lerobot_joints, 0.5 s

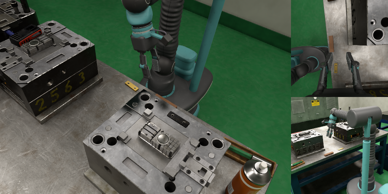R joints -15 -5 87 19 92 -72, 427 175 899, 2 35 -94, 100 -3 1, 40. Torso joints 141. Camera 922 509 1428, -55 -39 -74, -63 78 5
{"j1.pos": -14.6, "j2.pos": -5.4, "j3.pos": 86.5, "j4.pos": 19.4, "j5.pos": 92.1, "j6.pos": -72.1, "grip.pos": 41, "t1.pos": 140.6}

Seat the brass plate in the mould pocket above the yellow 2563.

{"j1.pos": -2.5, "j2.pos": -12.5, "j3.pos": 105.8, "j4.pos": 19.3, "j5.pos": 84.9, "j6.pos": -86.0, "grip.pos": 41, "t1.pos": 140.6}
